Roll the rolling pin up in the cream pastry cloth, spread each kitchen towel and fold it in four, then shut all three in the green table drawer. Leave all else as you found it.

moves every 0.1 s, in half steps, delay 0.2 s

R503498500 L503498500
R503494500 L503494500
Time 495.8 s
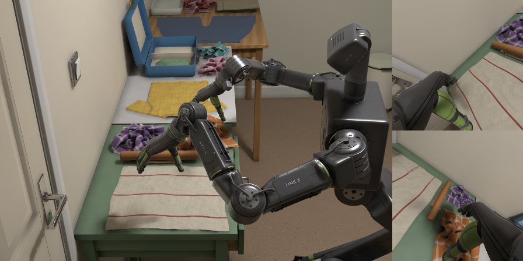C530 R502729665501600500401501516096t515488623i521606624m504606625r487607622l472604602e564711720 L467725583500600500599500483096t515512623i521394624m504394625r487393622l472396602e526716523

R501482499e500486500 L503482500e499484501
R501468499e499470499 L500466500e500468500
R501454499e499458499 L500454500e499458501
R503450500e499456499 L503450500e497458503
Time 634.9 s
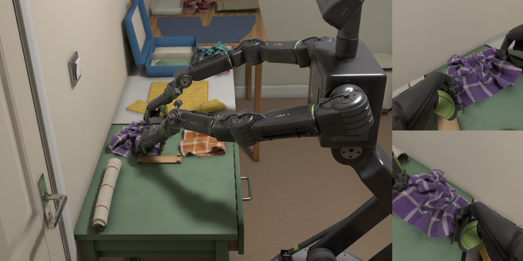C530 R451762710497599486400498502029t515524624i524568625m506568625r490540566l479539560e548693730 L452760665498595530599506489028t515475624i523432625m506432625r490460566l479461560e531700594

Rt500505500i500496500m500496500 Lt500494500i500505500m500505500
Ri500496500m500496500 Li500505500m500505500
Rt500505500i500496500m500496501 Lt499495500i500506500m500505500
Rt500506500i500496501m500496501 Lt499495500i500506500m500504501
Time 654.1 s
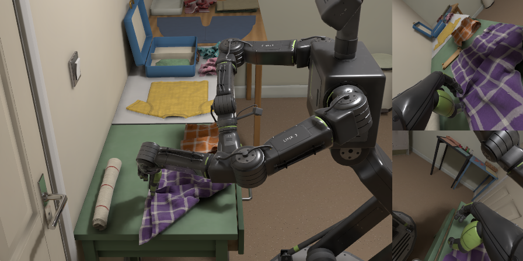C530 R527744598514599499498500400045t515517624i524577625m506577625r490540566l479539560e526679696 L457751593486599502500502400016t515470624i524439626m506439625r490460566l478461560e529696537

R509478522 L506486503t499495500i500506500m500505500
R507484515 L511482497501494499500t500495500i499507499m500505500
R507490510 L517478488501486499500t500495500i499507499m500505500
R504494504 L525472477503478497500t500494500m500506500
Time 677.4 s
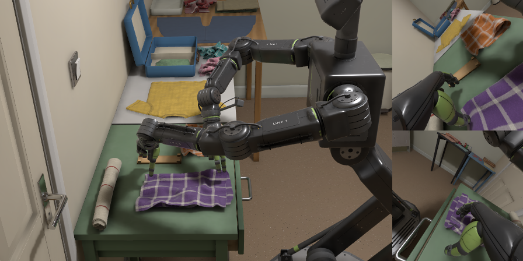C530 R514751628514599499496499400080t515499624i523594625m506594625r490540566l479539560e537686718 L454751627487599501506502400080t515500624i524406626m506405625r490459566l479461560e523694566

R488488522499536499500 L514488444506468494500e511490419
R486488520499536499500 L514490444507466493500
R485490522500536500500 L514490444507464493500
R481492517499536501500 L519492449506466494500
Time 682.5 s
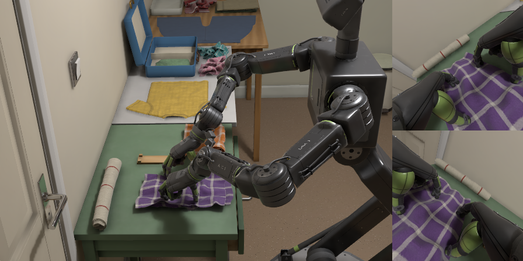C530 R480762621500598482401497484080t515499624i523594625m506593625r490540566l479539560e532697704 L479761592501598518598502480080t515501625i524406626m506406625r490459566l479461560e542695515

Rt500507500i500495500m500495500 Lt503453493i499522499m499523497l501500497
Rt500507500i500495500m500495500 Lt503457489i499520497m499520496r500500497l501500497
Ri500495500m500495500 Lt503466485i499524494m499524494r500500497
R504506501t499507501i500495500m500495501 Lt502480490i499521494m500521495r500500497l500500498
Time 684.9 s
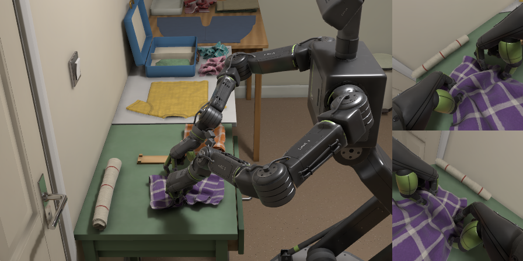C530 R480762621501598482401498484036t516519625i524557626m506583624r490540566l479539560e532697704 L479761593501598518598502480000t521452619i522439626m507444624r490457556l478458551e542696515

R502508504501502501500t499508499i500492498
Rt499508499m500501501 Li498524490
Rt499508499 Lm500517491
R503508503
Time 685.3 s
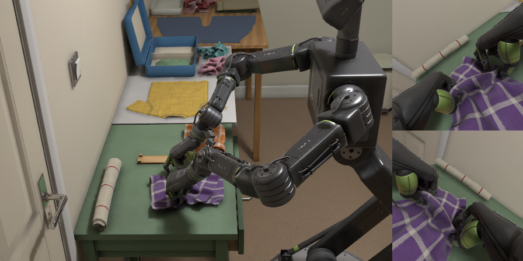C530 R480762621501598482401498484027t516524625i525550626m506583625r490540566l479539560e532697704 L479761593501598518598502480000t520452619i522439626m505445623r490457556l478458551e542696515

Rt499506499 Lt498474484m500516491
Rt499503499i498497499m500499500 Lt497473484
Rt501519494i495490496m500491499r500500498l500500499
Rt503534485i493483491m499483496r500500497l500500497
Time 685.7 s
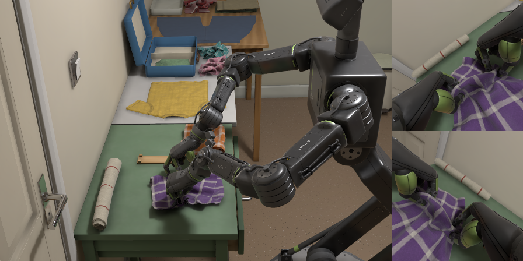C530 R480762621500598482401498485022t516529625i525549625m507582625r490540566l479539560e532697704 L479761593501598518598502480000t524453619i530440626m506448623r490457556l478458551e542696515

Rt504539480i492479489m499481495r500500497l501500497 Lm500515492
Rt505536481m499487496r500500497l501501497
Rt506534482m500492498r500500497
Rt507534481m500493498r500500497l500500498 Lt497472484
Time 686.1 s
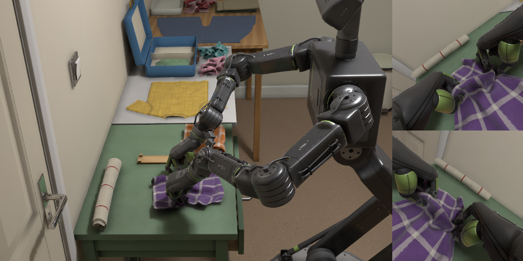C530 R480762621500598482401498485005t514538622i524549625m506567622r490540563l479539557e532697704 L479761593501598518598502480000t524453619i530440626m505449622r490457556l478458551e542696515

Rm500492497r500500497l500500498 Li489523490
Rt507534481m499491497l500500498
Rr500501498l500501498
Rr500501498l500501498 Lt497471483m498515491
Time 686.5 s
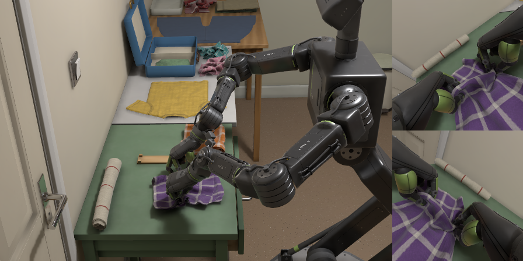C530 R480762621500598482401498485001t513541622i525549625m506565621r490540559l479540554e532697704 L479761593501598518598502480000t524453620i531440626m506450623r490457556l478458551e542696515

Rt508534481m500491497
Rr499501499l500501499 Li489524490m498515491
hold
Rt509533481m499490496r500501499 Li491525489
Rr500502499 Li495527488
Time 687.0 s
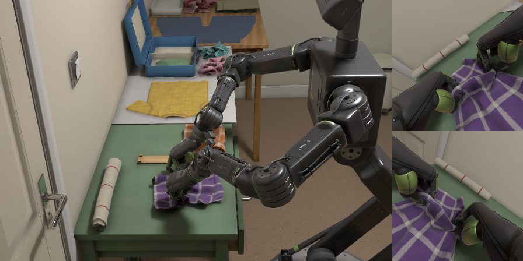C530 R480762621500598482401497485000t511543621i525549625m506565622r490541557l478541551e532697704 L479761593502598518598502480000t523452620i526439627m506451623r490457556l478458551e542696515

hold
Ri491479489
hold
R503496506 L503498497
R503484506 L503486497
R502468504 L501468496
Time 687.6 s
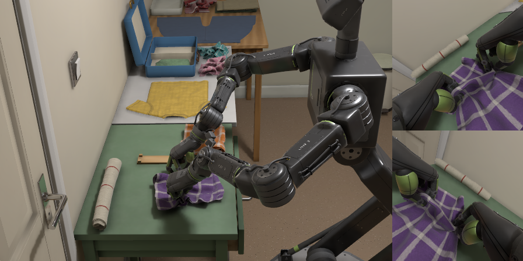C530 R480762621500598482401497485000t509545620i525548625m506565622r490543556l478542551e532697704 L480761593502598518598502480000t523452620i525439627m506451622r490457556l478458551e542696515

R503454503 L501452496
R503450503t512529483 L501450496
R502458504 L500456497
R500472506 L500472497
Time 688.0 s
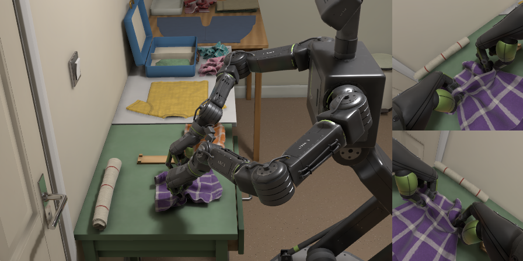C530 R480756621501598482401498485000t507547620i524547625m506565622r490543556l478542551e532694705 L480756593502598518598502480000t523452620i525439627m506451622r490457556l478458551e542693514

L500486497
L500494497
hold
hold
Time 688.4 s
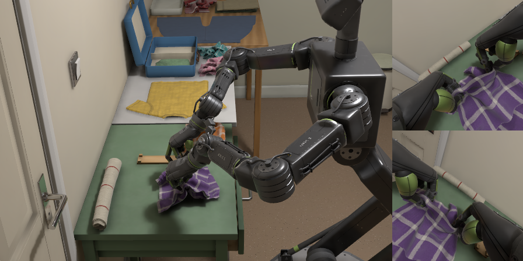C530 R480751621501598482401498485000t507547620i524546624m506565622r490543556l478542551e531692705 L480750593502598518598501480000t523452620i525439627m506451622r490457556l478458551e542691513

R504490504e497488500 L500490497
R504480504 L500480497
R502464504 L501464496
R502446504 L501446496e500468492
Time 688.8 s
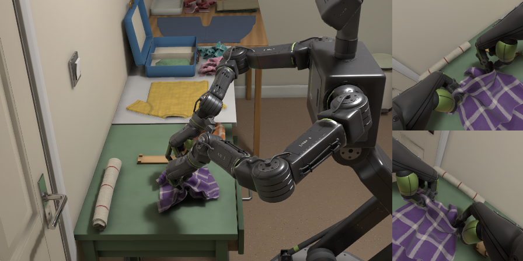C530 R480749621501598483401498485000t507547620i524546624m506565622r490543556l478542551e531691706 L480749593502598518598501480000t523452620i525439627m506451622r490457556l478458551e542690513

R499428504500500503500 L497430497500498503500
R496418504500498506500 L493420499500498506500
R485420507500498511500 L483420500500500511500
R472428509502500516500e499466504 L469428501499500518500
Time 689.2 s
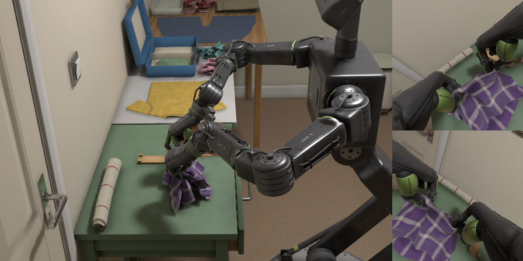C530 R480737621499598482401496485000t507547620i524546624m506565622r490543556l478542551e531685706 L479737593501598518598503480000t523452620i525439627m506452622r490457556l478458551e541685512

R455446510502500521500e499476501 L453446503499498524500
R442466511502500527500e499490499 L441466504499498527500
R448492514502500527500 L445492506499498527500
R462512514501500523500 L460512504501498523500
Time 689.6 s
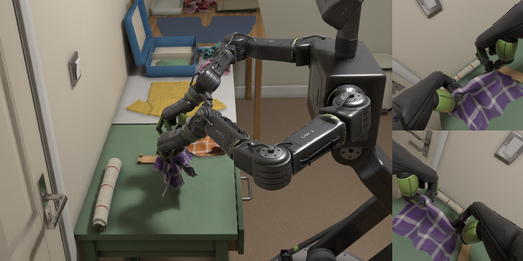C530 R472724622486598483403484484000t507547620i524546624m506565622r490543556l478542551e530678707 L471724594487597518597517480000t523452620i525439627m506452622r490457556l478458551e540681513

R486530512500502517500 L487526502500500517500
R512540508500502511500 L511538500500500511500
R534546505 L534544496500498506500e514526491
R548546504 L548546496e518524487
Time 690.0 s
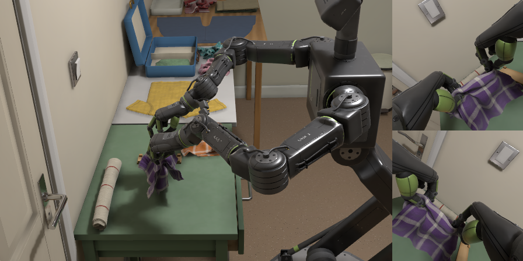C530 R465728623472595484406470484000t507547620i524546624m506565622r490543556l478542551e530682707 L464728596473595518593530480000t523452620i525439627m506452622r490457556l478458551e539685515

R557544504500500497500 L555544494499498499500e519522485
R561544503500500494500 L558542494500498494500
R561540503501500493500 L559538496500500494500
R562538504501500493500e510520510 L562536496498500493500
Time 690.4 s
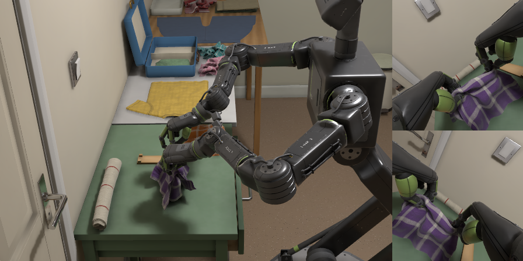C530 R475738623473595483406470485000t507547620i524546624m506565622r490543556l478542551e533689709 L474738595473595518593531481000t523452620i525439627m506452622r490457556l478458551e543691512

R562536504501500493500e509516508 L561534494500498492500
R561534503500500492500e509518505 L559532496500498492500
R559532501500500492500 L556532496498500493500
R558532503501500493500 L556532496498500493500
